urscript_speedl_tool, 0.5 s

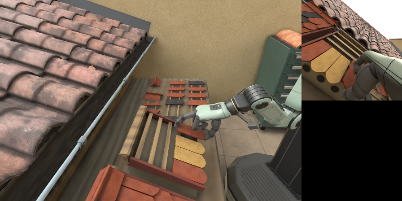R 144 516 495, -35 93 6, -92 -36 15, 72, tips 19 7 149, 27 50 76, 6 146 146, -13 45 71. Base. Camera 1468, -6 55 83, 99 10 0

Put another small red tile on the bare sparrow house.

speedl(in_tool([-0.001, -0.001, 0.036, 0.01, -0.02, 0.01]), a=5)
rq_move(128)
set_thumb([0.000, 0.000, 0.000])
set_index([0.000, 0.000, 0.000])
set_middle([0.000, 0.000, 0.000])
set_ring([0.000, 0.000, 0.000])
set_base([0.000, 0.000, 0.000])
